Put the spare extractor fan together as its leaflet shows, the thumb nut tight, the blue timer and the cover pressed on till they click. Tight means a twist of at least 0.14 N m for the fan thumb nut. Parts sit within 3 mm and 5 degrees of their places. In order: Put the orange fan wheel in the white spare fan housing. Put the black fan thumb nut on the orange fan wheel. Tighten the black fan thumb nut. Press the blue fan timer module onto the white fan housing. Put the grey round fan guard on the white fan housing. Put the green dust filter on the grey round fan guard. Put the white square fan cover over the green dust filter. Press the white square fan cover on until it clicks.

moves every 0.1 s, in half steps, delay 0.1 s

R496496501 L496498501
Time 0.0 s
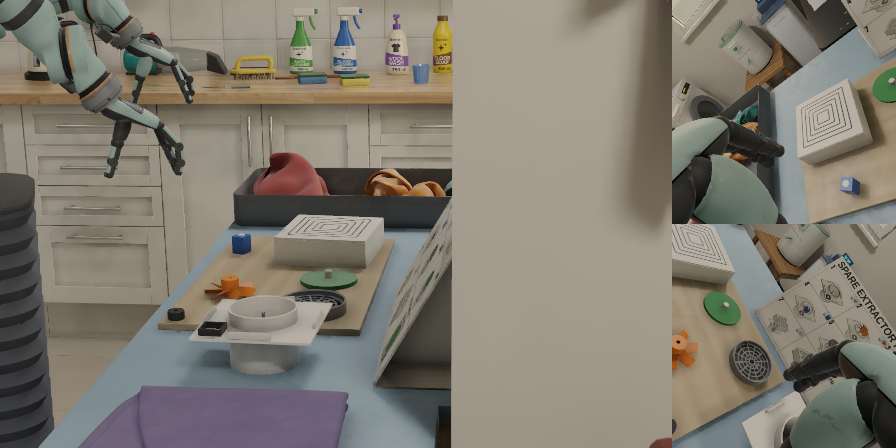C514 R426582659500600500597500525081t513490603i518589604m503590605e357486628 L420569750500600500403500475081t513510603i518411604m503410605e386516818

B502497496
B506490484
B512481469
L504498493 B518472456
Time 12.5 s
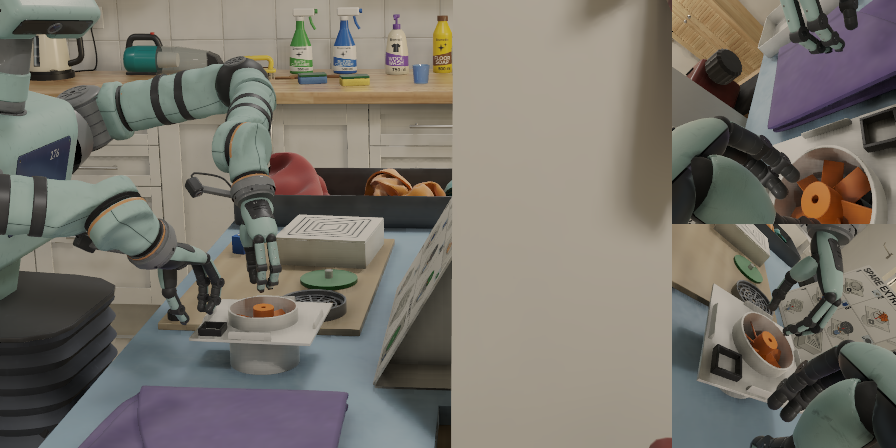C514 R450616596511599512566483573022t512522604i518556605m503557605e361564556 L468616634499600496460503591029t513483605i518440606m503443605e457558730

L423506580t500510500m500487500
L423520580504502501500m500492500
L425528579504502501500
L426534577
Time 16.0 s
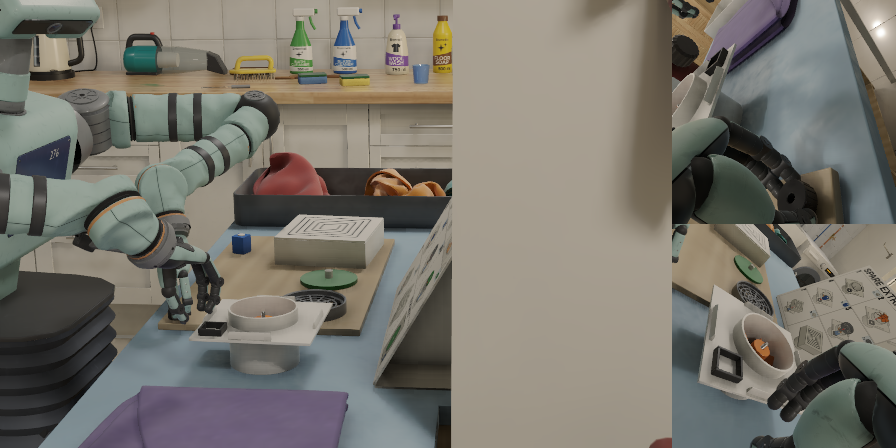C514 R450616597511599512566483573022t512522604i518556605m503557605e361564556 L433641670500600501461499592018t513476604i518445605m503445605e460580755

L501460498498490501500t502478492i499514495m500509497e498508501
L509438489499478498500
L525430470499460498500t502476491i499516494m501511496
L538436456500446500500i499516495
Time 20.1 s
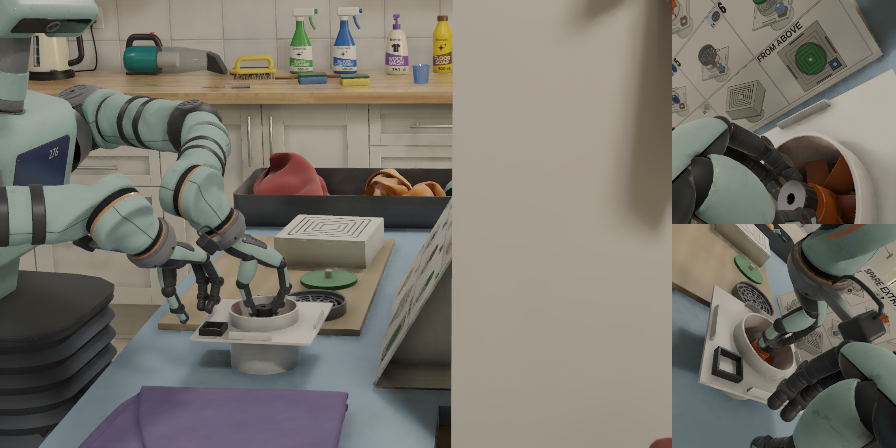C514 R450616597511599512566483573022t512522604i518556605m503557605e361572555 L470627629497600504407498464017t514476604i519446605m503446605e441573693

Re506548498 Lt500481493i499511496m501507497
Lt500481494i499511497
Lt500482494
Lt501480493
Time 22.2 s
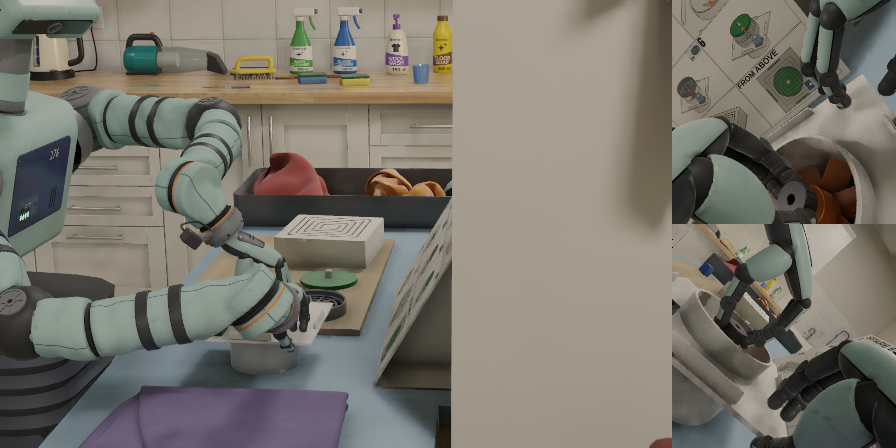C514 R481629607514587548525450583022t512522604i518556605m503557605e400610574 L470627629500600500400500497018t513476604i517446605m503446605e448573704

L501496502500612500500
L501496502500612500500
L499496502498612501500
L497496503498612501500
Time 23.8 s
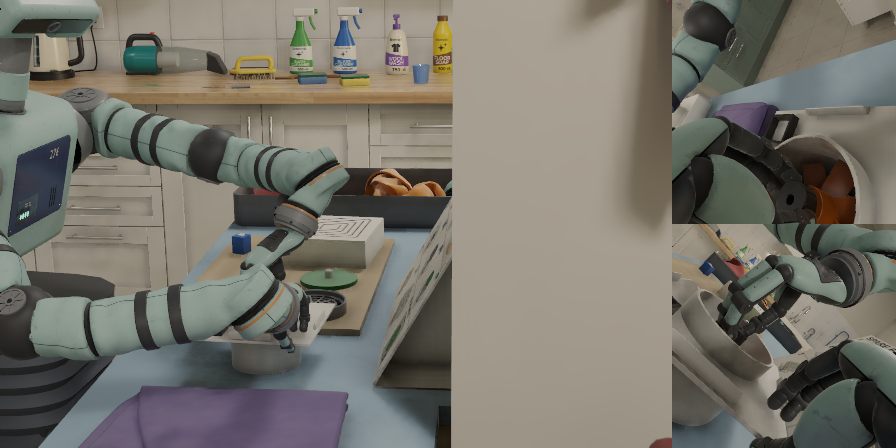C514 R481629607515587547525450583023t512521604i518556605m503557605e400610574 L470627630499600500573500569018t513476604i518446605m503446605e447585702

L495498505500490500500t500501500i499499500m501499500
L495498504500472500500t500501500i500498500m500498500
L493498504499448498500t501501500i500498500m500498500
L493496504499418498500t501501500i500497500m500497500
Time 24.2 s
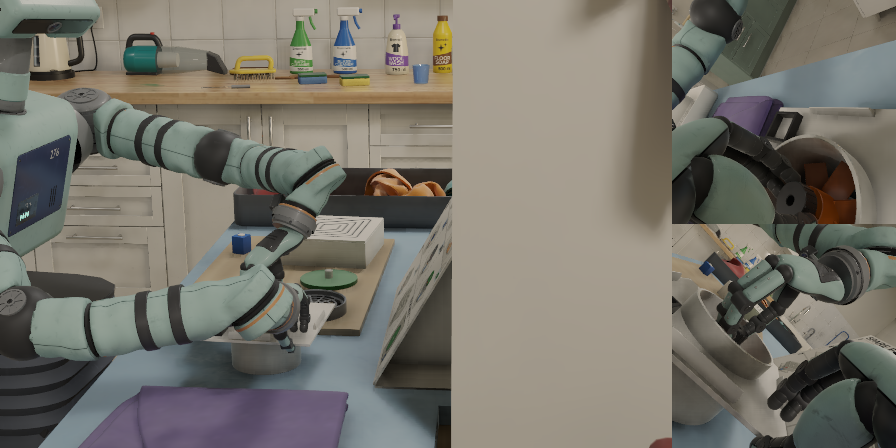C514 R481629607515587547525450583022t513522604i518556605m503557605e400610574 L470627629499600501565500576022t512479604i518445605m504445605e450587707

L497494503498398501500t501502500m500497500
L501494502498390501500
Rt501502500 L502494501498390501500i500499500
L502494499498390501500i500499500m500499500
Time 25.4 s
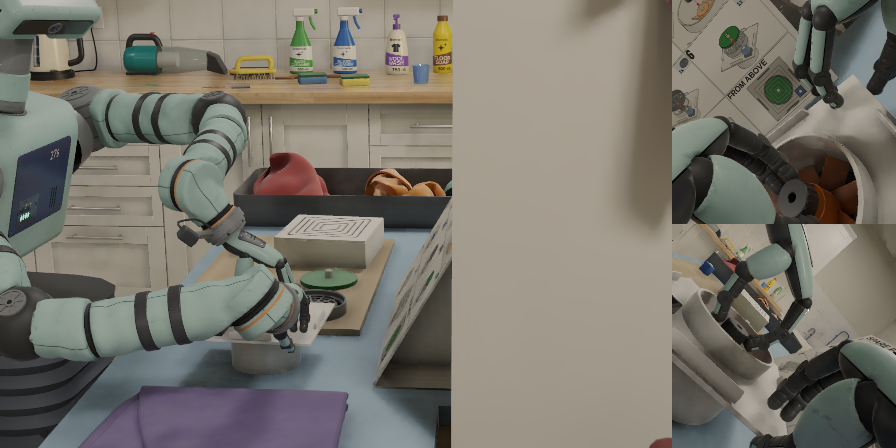C514 R481629607515587547525450583022t513522605i518556605m503557605e400611574 L470627629500600499401499488028t513481604i518440605m503440605e447570702

L495496504502482499500
hold
hold
hold
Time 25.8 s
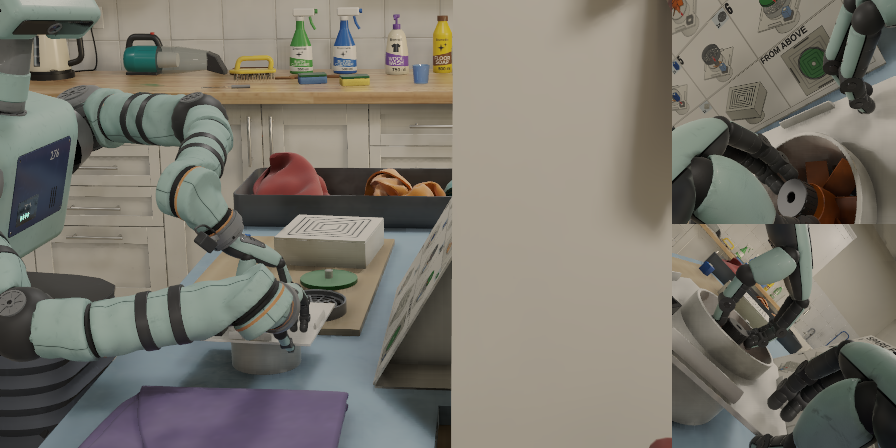C514 R481629607515587547525450583022t513522605i518556605m503557605e400611574 L470627629500600500407500464028t513481604i518440605m503440605e442570695

hold
L497496503
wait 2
L499494504t500497500i500502500m500504500
L499492504500502500500t500495500i500503500m500505500
Rt500500499 L499494502500504500500
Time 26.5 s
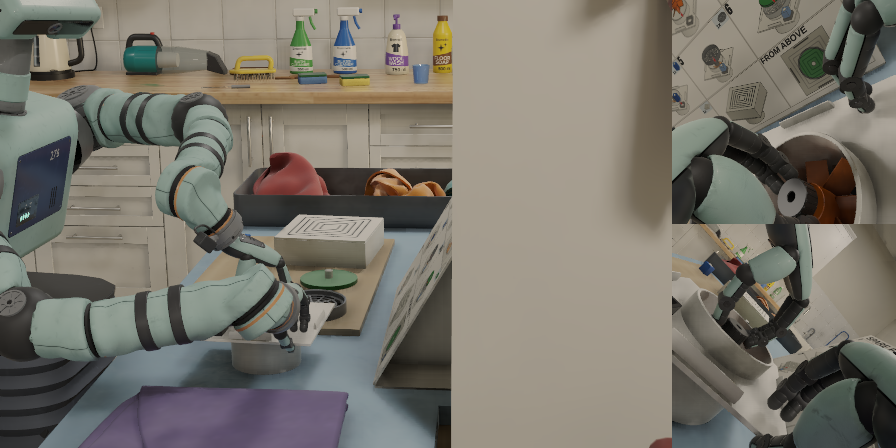C514 R481629607515587547525450583022t513522605i518556605m503557605e400611574 L470627629500600500407500464027t513481604i518441605m503441605e442570695

L499496502499506498500t500496500i500503500m500503500
L497496503498522501500t500501500i500503500m500501500
L497496505498544501500t500494499m500502500
L499496504500574500500t501480493i500511496m500507497
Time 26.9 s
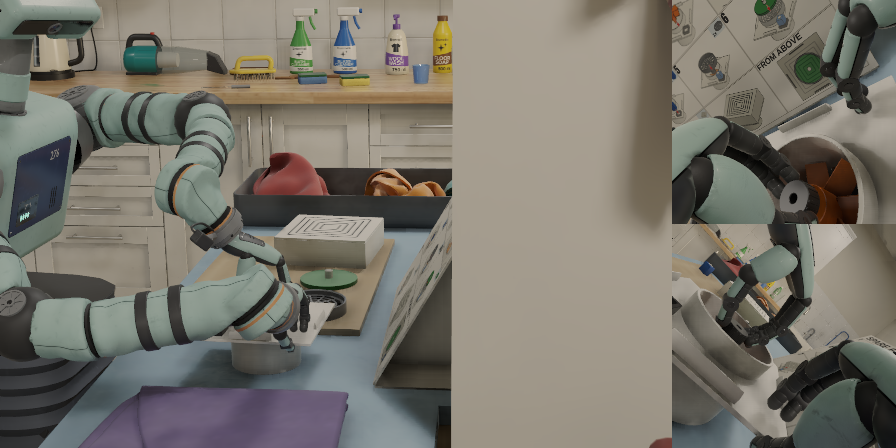C514 R481629607515587547525450583022t513522604i518556605m503557605e400611574 L470626629500600500404500472021t513478605i518443605m503445605e444570697

Rt500500501 L499496502500598500500t503467485i499520492m501511495
L501496504500608500500t504466483i499522491m501512494
L501496504498610501500m501513494
Rt500501500 L499496502499612502500t503468484
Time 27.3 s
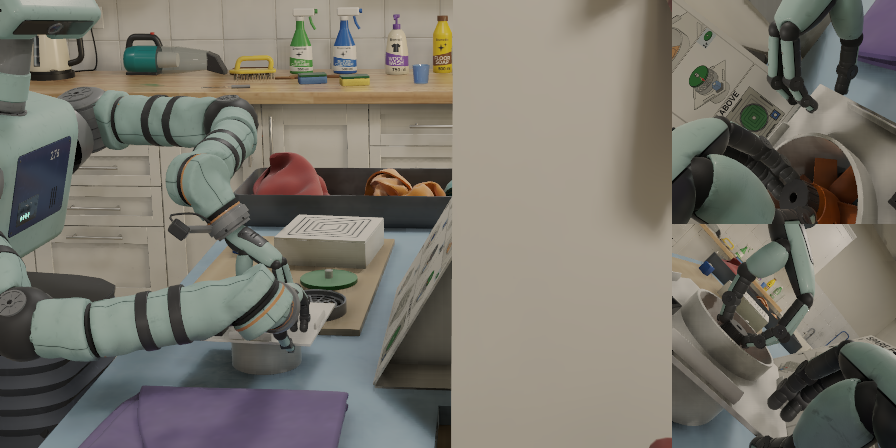C514 R481629607515587547525450583023t513521605i518556605m503557605e400611574 L470626629500600500408500539017t514475604i517444604m503446605e454575714

L498496501500612500500t502470486i500520492m501512495
L496496501498612501500t501473488i500518494m501511496
L494496502499610502500t500476490i499515495m501510496
L492498502499610502500t500480492i498512496m500509496
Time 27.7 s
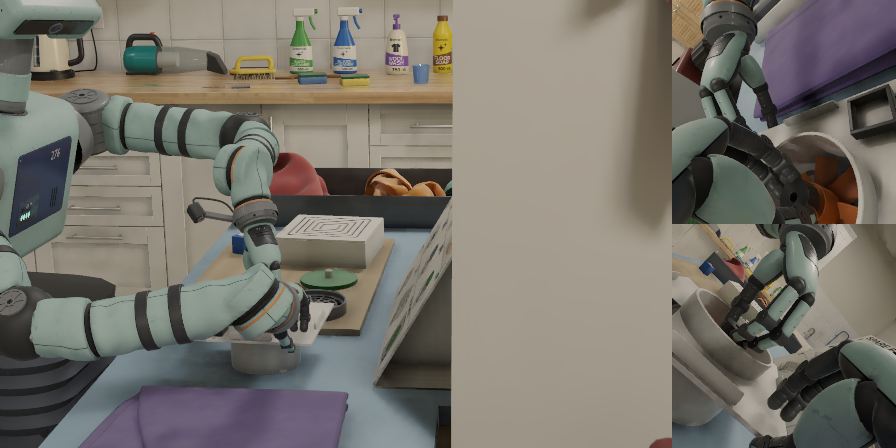C514 R481629607515587547525450583022t513522605i518556605m503557605e400611574 L470626630500600501469499595017t514475604i520445605m504446605e458584725

L492498502499610502500t500483494i498510497m500507497
L497498503498600501500t500485495i499509497
L501498504498588501500t500486496m501506498
L501498504500570500500t501485495
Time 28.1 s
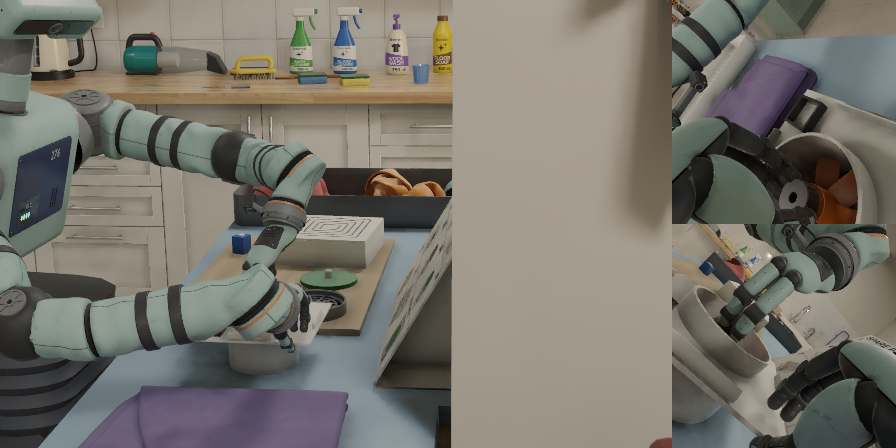C514 R481629607515587547525450583022t513522605i518556605m503557605e400611574 L470627630500600500547500589018t513475604i518444605m503446605e454589715

L497500503500536500500t501481494i499512497m501508498
L497498505502510499500t501477491i498514495m501509496
L497498505t502474490i498516495m500510496
Lt501477491i499515495
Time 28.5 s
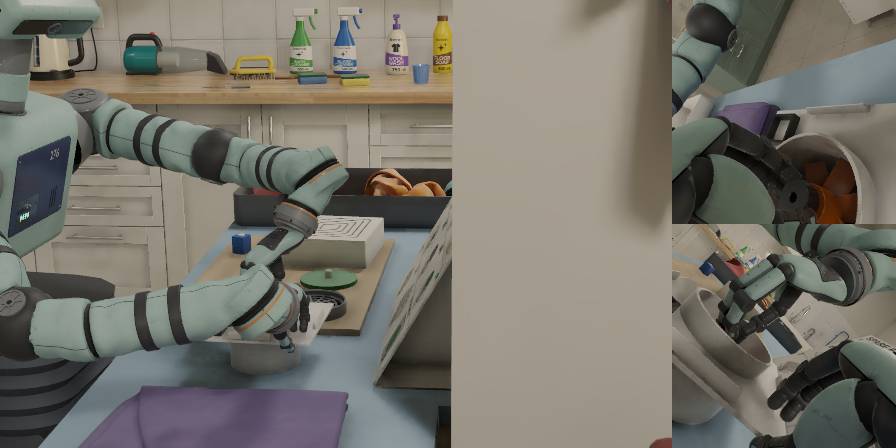C514 R481629607515587547525450583022t513522605i518556605m503557605e400611574 L470627630500600500572500569017t513475604i518444605m504446605e448586704

Lt501482494i500511497m500507497
Lt500489497i500507498m501504498
L495498504500498500500t500498500i499501500m501501500
L495498504500490500500t500501500i499499500m500499500
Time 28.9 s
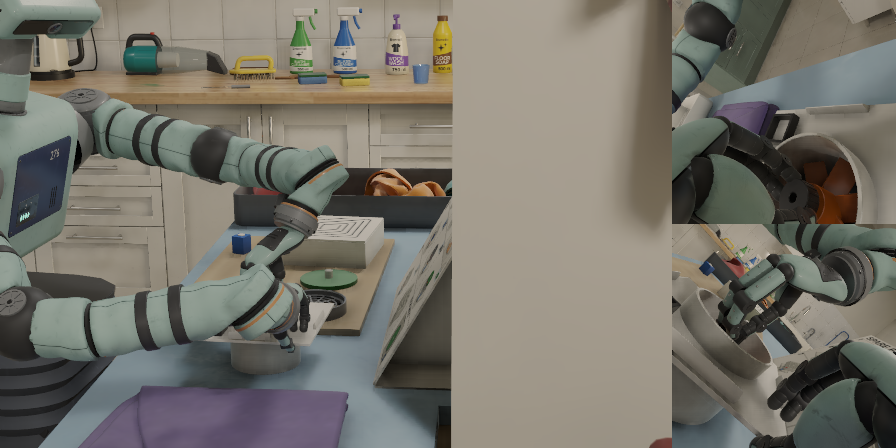C514 R481629607515587547525450583022t513522605i518556605m503557605e400611574 L470627630500600500572500569018t513476604i518444605m503446605e448585703

L493498504500470500500t500501500i499498500m500498500
L493498504500444500500t500501499i500498500m500497500
L495496504500416500500t501501499i500497500m500497500
L497494503498396501500t501501499i500498500m500497500e532490578
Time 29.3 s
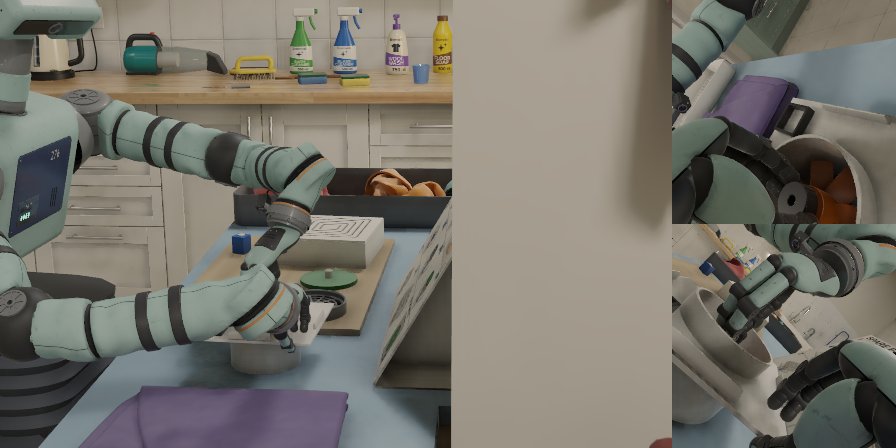C514 R481629607515587547525450583022t513522605i518556605m503557605e400611574 L470627630500600501547499588023t512479604i517442605m503443605e453589713

L499494502498390501500t501501500i500500499
L501494502498390501500t500502500i500501500m500498500
L502494499498390501500i500500501
L502494501498390501500t500501501i500499501
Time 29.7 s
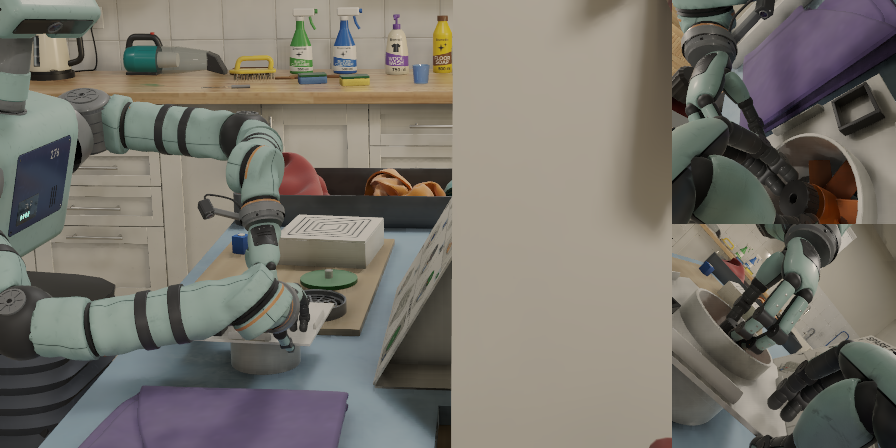C514 R481629607515587547525450583022t513522605i518556605m503557605e400610574 L470626629499600501457499590027t513481604i518441605m503441605e458579724

L501494502498390499500
L497494503499388498500
L497496503502388499500
L496496501502388499500
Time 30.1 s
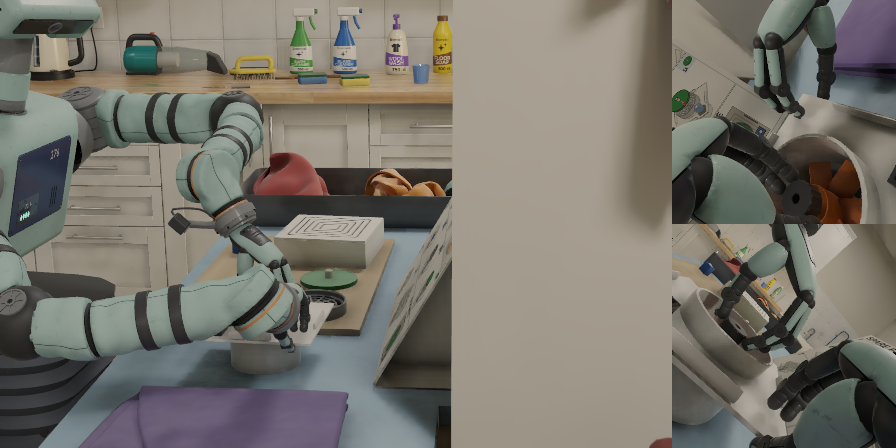C514 R481629607515587547525450583022t513522605i518556605m503557605e400610574 L470626630499600499404499528028t513481605i518441605m503440605e453571711

L498498501501388498500
L499498502501406498500
L497496503501450498500
L495496505502486499500
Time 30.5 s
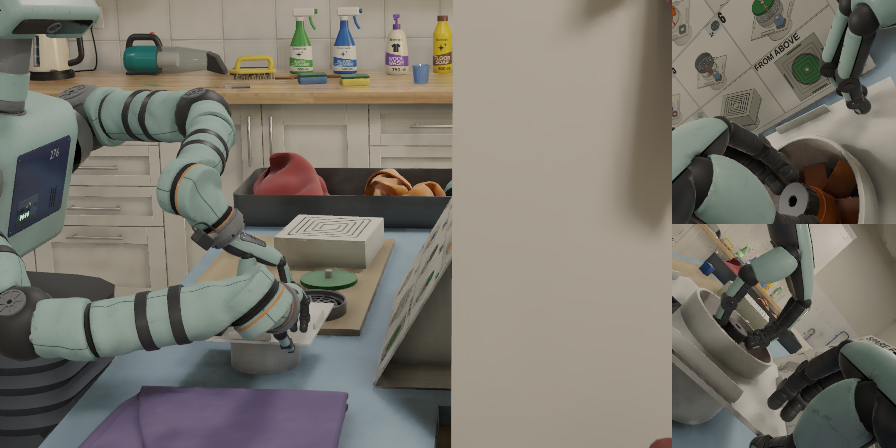C514 R481629607515587548525450583022t513522605i518556605m503557605e400610574 L470627629500600499406500465028t513481605i518441605m503440605e442568696

L497496505
hold
hold
Lt500495500i500505500m500504500
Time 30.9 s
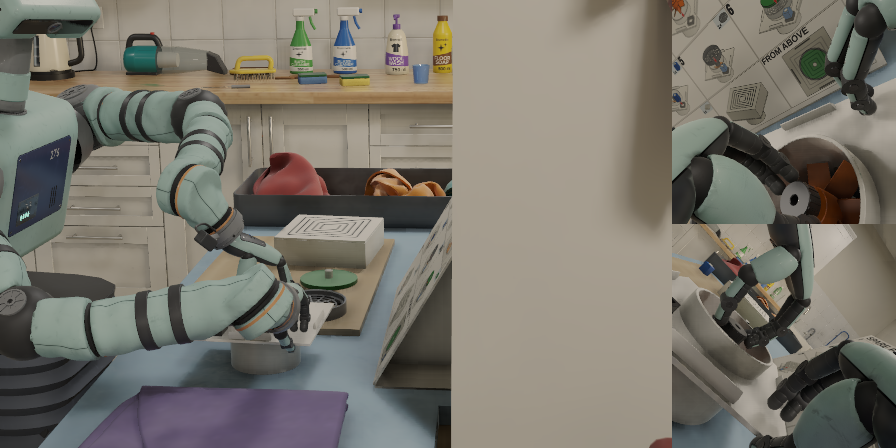C514 R481629607515587547525450583022t513522605i518556605m503557605e400610574 L470627629500600500407500464028t513481605i518441605m503440605e442568695

L499498502502502499500t500494500m500505500
Li500505500
L497496503500506500500t500493498i500504499m500501499
L497496503500522500500t501479493i500513496m501504498
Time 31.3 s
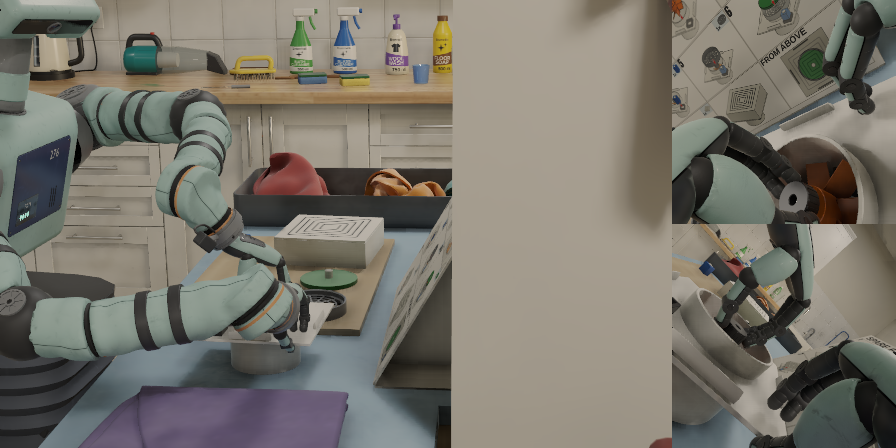C514 R481629607515587547525450583022t513522605i518556605m503557605e400610574 L470627629500600501406500466021t513478605i518444606m503445605e441568695

L499496504500544500500t503469486i499520491m501508496
L499496504500574500500t502473488i499519492
L499494504498598501500t502473489i499520492m500509497
L499494504498610501500t502472488i499521492e552530589
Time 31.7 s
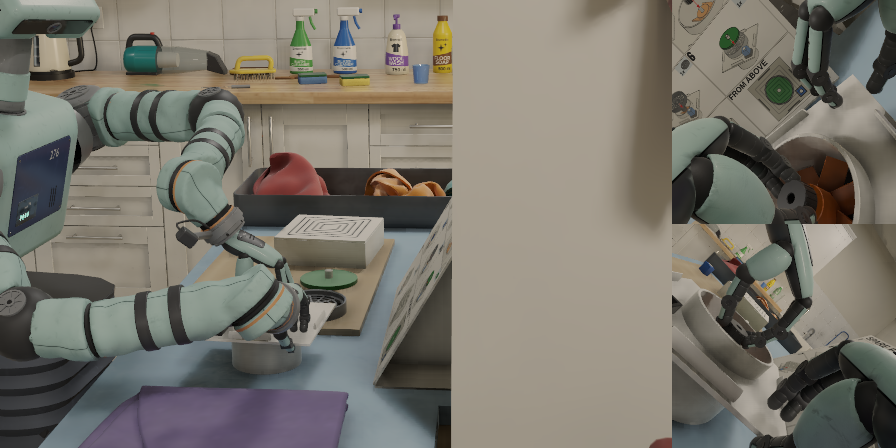C514 R481629607515587547525450583022t513522605i518556605m503557605e400610574 L470627629500600501400500508017t514475604i517445605m503445604e448569703

L501494504500612500500
L499494502500612500500t502475490i499518494m501507498
L498496501499612502500t501478492i502516495m501506498
L496496501499612502500t500481493i502514495m501505498
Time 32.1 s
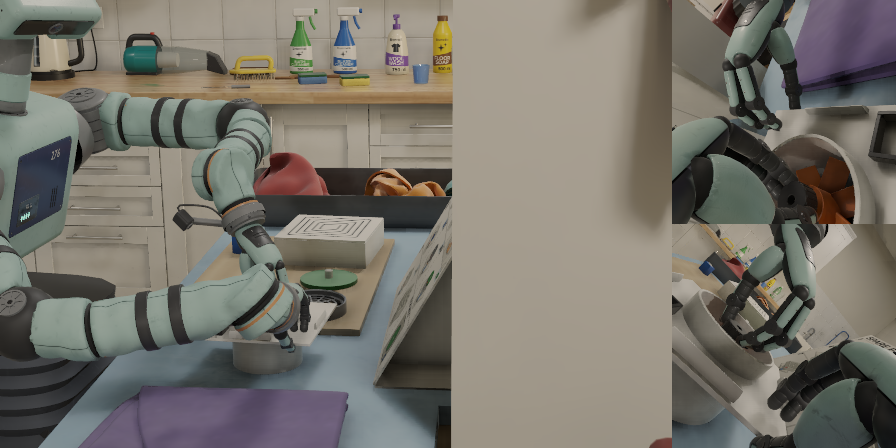C514 R481629607515587547525450583022t513522605i518556605m503557605e400611574 L470627629500600501440499580017t514475604i516445605m503446605e457576721

L494496502498610501500t500484494i500512496m501504498
L492498502498610501500t499486496i499510497m501503499
L493498504499610502500t499487496
L497498505499602502500t500484495i500511497
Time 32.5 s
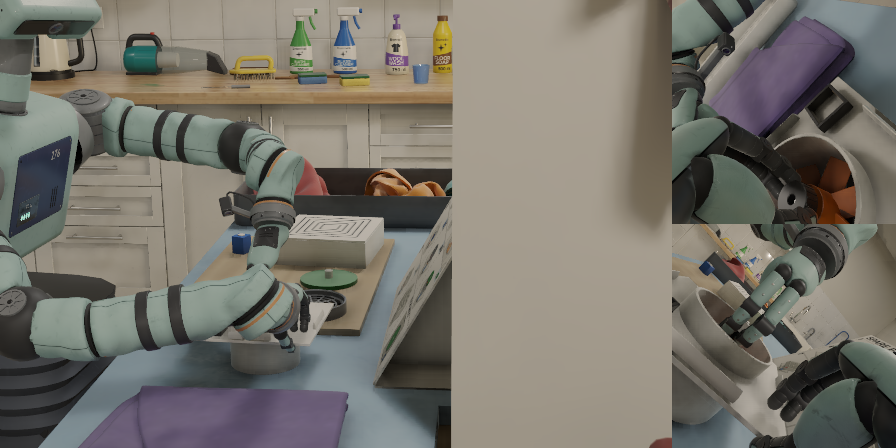C514 R481629607515587547525450583022t513522605i518556605m503557605e400611574 L470627630501600501519499598018t513476604i517445605m503445604e457586723

L503498503498590501500t501483495m500504499
L501498504498570501500t501482494i499513496m500505498
L497498503500536500500t500481494i499514495
Lt500482494
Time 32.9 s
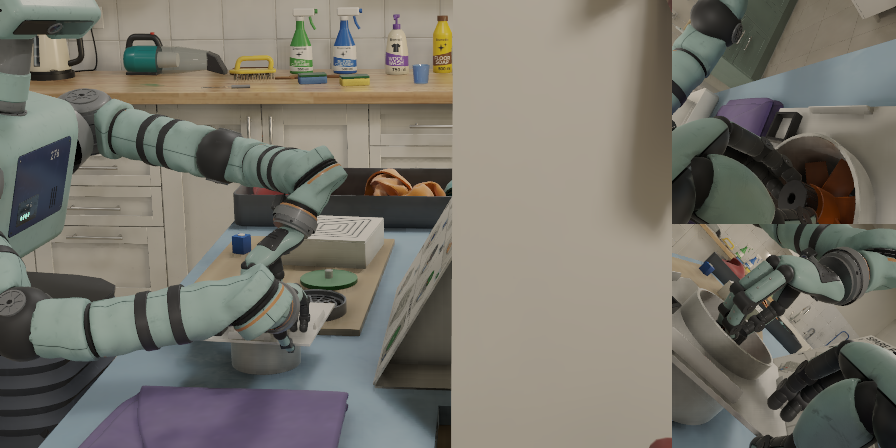C514 R481629607515587547525450583022t513522605i518556605m503557605e400611574 L470627630499600499571501570018t514476604i518445605m503446604e450586706

Li499513496
Lt500484495i499511497m501504499
Lt500487496i499509497m501503499
hold
Lt500488496m500503499
Lt500487496i499510497e490506488
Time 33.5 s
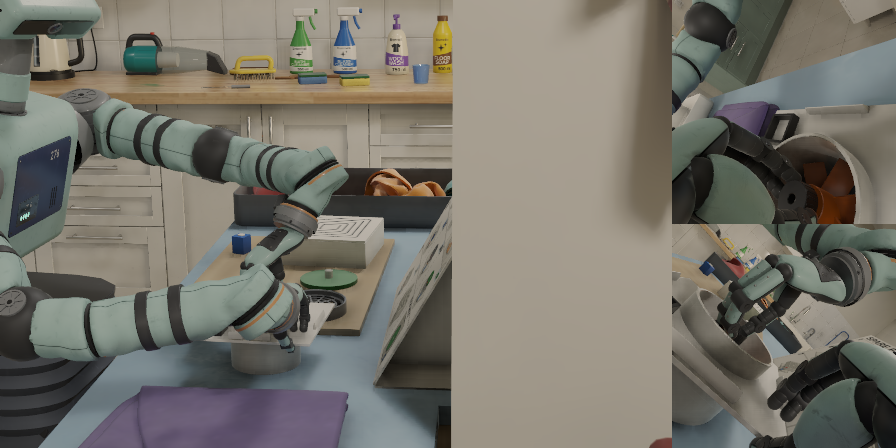C514 R481629607515587547525450583023t512521605i518556605m503557605e400611574 L470627630500600500572500569018t514476604i518445605m504445605e448585704

Lt500489497i499508498
L497498505500498500500t500496500i500503500m500501500
L495498505500494500500t500501500i500499500m500499500
L495498504500476500500t500501500i500499500m500498500
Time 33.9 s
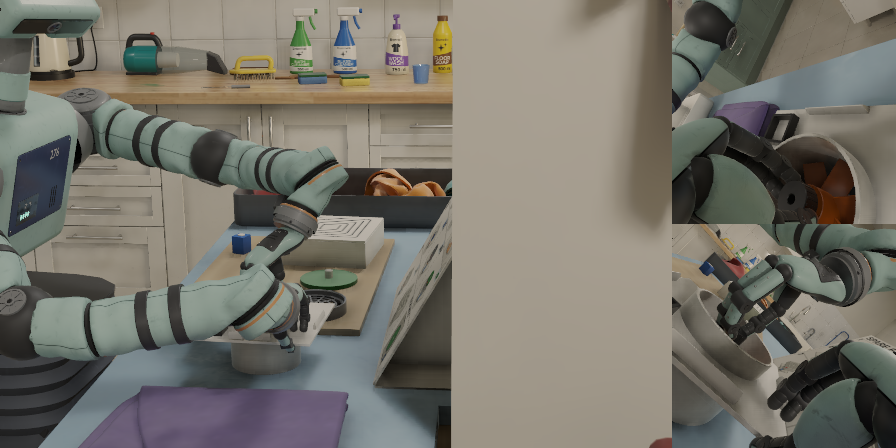C514 R481629607515587547525450583023t512521605i518556605m503557605e400610574 L470627630500600500571500570020t513477605i518444606m503445605e448587705

Rt501502499 L493498504500454500500t500502500i500498500m501498500
L493496504500424500500t501501500i500497500m500497500
L495494504500400500500t501502500e530520577
L501494502498392499500m500498500
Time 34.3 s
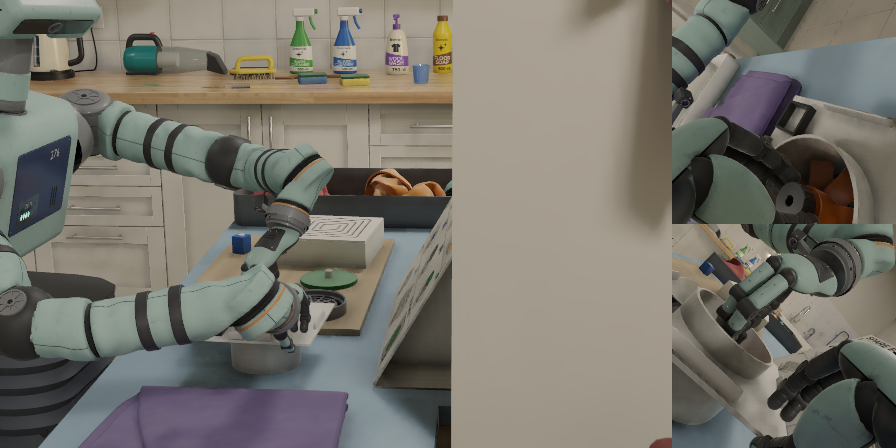C514 R481629607515587547525450583022t513522604i518556605m503557605e400610574 L470627630500600501543499590024t513479605i518442606m504443605e453591716

L502494499498390499500i500499500
L502492499498390501500
L502494501498390501500t499501500
Rt500501500 L501496502498390501500
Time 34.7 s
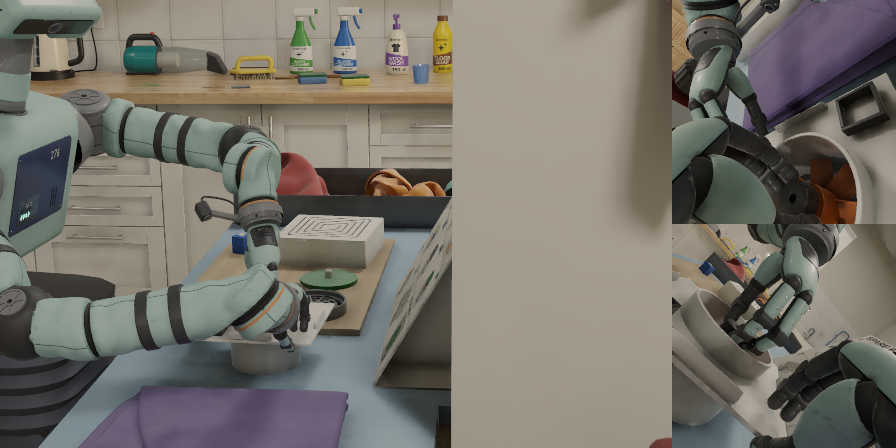C514 R481629607515587547525450583022t513522604i518556605m503557605e400610574 L470627629500600501462499592027t514481605i518441605m504441605e457587725

L497496503500388500500
L495494504501388498500m500499501
L496494501501390498500e456458409
L498498501501388498500
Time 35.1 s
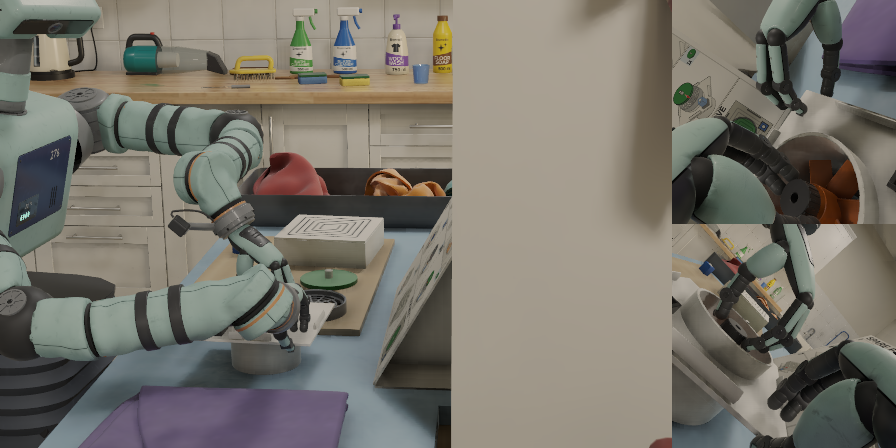C514 R481629607515587547525450583022t513522604i518556605m503557605e400610574 L470627629499600500406500533028t513481605i518441605m504441605e454579713

Rt500501501 L499498502502396499500
L497498505502436499500
L497496505502478499500
hold
